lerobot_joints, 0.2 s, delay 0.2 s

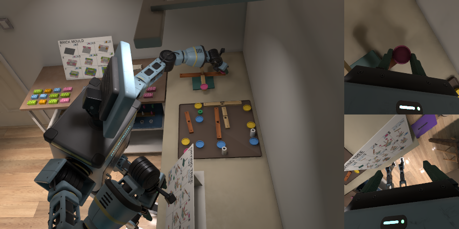R joints 143 42 -87 104 -63 106 -114, 431 -199 403, 0 0 -100, 0 -100 0, 110. L joints 89 85 -86 48 -96 48 36, 363 885 94, 19 46 -87, 91 -41 -2, 47. Torso joints 428. Base. Camera 727 -471 1274, -35 56 -75, 91 39 -12
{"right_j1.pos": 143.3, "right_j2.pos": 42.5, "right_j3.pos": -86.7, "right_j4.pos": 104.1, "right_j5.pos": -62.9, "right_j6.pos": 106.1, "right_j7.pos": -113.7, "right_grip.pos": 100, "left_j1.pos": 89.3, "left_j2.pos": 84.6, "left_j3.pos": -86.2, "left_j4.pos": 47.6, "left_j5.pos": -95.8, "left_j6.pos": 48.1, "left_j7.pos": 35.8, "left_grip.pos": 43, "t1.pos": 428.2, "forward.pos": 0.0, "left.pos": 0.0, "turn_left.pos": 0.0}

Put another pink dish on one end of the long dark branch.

{"right_j1.pos": 143.3, "right_j2.pos": 42.4, "right_j3.pos": -86.7, "right_j4.pos": 104.1, "right_j5.pos": -62.9, "right_j6.pos": 106.1, "right_j7.pos": -113.7, "right_grip.pos": 100, "left_j1.pos": 90.0, "left_j2.pos": 85.1, "left_j3.pos": -85.7, "left_j4.pos": 48.2, "left_j5.pos": -96.6, "left_j6.pos": 49.0, "left_j7.pos": 35.8, "left_grip.pos": 56, "t1.pos": 428.2, "forward.pos": 0.0, "left.pos": 0.0, "turn_left.pos": 0.0}
